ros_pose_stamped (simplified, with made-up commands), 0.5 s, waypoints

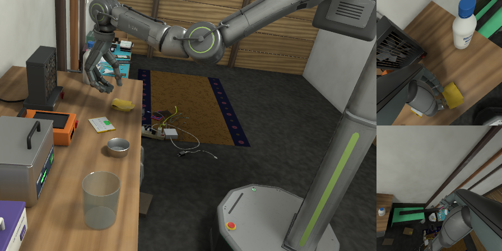R 673 -22 1756, 0 0 -100, 100 0 0, 114, tips 18 -13 147, 25 124 148, 5 125 149, -15 125 145, -33 123 122. L 660 463 888, -51 -28 -81, -71 -39 58, 17, tips 18 -38 148, 25 -73 149, 5 -73 149, -15 -73 145, -33 -76 130. Camera -11 1275 1365, 36 -79 -50, -85 -49 17
right_pose: {position: {x: 0.6729, y: -0.0216, z: 1.7564}, orientation: {x: -0.707, y: -0.707, z: 0.002, w: 0.000}}
right_gripper: {position: 0.1142}
right_thumb: {thumb_x: 0.0177, thumb_y: -0.0127, thumb_z: 0.1470}
right_index: {index_x: 0.0251, index_y: 0.1241, index_z: 0.1484}
right_middle: {middle_x: 0.0047, middle_y: 0.1247, middle_z: 0.1491}
right_ring: {ring_x: -0.0149, ring_y: 0.1251, ring_z: 0.1447}
right_little: {little_x: -0.0334, little_y: 0.1230, little_z: 0.1224}
left_pose: {position: {x: 0.6604, y: 0.4631, z: 0.8876}, orientation: {x: 0.820, y: -0.485, z: -0.154, w: 0.264}}
left_gripper: {position: 0.0168}
left_thumb: {thumb_x: 0.0180, thumb_y: -0.0384, thumb_z: 0.1477}
left_index: {index_x: 0.0253, index_y: -0.0728, index_z: 0.1493}
left_middle: {middle_x: 0.0050, middle_y: -0.0730, middle_z: 0.1491}
left_ring: {ring_x: -0.0149, ring_y: -0.0734, ring_z: 0.1447}
left_little: {little_x: -0.0329, little_y: -0.0757, little_z: 0.1301}

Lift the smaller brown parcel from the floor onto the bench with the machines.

right_pose: {position: {x: 0.6737, y: -0.0217, z: 1.7554}, orientation: {x: -0.707, y: -0.707, z: 0.002, w: 0.000}}
left_pose: {position: {x: 0.6101, y: 0.4605, z: 0.8992}, orientation: {x: 0.844, y: -0.536, z: 0.001, w: 0.001}}
left_thumb: {thumb_x: 0.0177, thumb_y: -0.0377, thumb_z: 0.1481}
left_middle: {middle_x: 0.0046, middle_y: -0.0733, middle_z: 0.1493}
left_ring: {ring_x: -0.0148, ring_y: -0.0736, ring_z: 0.1447}
left_little: {little_x: -0.0332, little_y: -0.0757, little_z: 0.1301}
